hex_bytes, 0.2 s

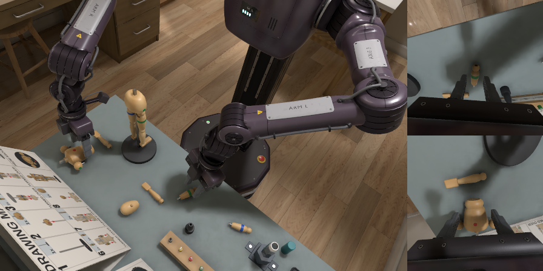R -260 779 476, 1 98 -20, 68 -15 -72, 66. L 75 785 364, -24 96 -15, 54 0 -84, 34. Base. Camera 827, 11 81 57, 99 -13 0

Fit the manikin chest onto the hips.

7F77FF8D58008008006587F98008D8800800800B04800800800
